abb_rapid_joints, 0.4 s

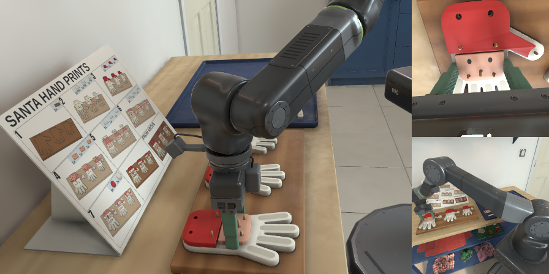R joints -30 74 36 0 70 54, 718 305 45, 0 0 -100, -40 -92 0, 71. Torso joints 455. Base. Camera 837 841 497, -14 -88 -46, -97 21 -10
MoveAbsJ [-30.0,74.1,36.1,0.1,69.8,53.7], vmax, fine, tool0;
g_MoveTo 70.6;
Set_torso [455.4];
Set_base [0.0,0.0,0.0];

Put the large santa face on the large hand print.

MoveAbsJ [-30.0,73.8,36.1,0.1,70.1,53.6], vmax, fine, tool0;
g_MoveTo 82.6;
Set_base [0.0,-0.3,0.0];
